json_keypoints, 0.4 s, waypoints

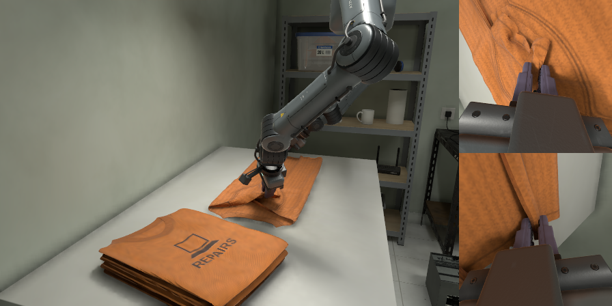R 300 -269 31, 70 0 -71, 71 0 70, 13. L 228 249 42, 18 -58 -79, -55 61 -57, 14. Base. Camera -10 1310 459, 31 -91 -26, -94 -33 1
{"right": {"points": [215.5, -270.0, 116.4, 288.1, -269.5, 19.4, 311.8, -269.4, 42.9]}, "left": {"points": [206.0, 318.4, 137.3, 218.5, 259.1, 32.3, 236.9, 238.5, 51.6]}, "base": [0.0, 0.0, 0.000]}

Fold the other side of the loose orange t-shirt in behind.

{"right": {"points": [207.9, -270.3, 122.6, 273.3, -269.9, 18.5, 311.4, -269.8, 56.2]}, "left": {"points": [202.3, 324.3, 141.6, 209.9, 270.6, 31.5, 238.1, 238.9, 61.0]}, "base": [0.0, 0.1, 0.000]}
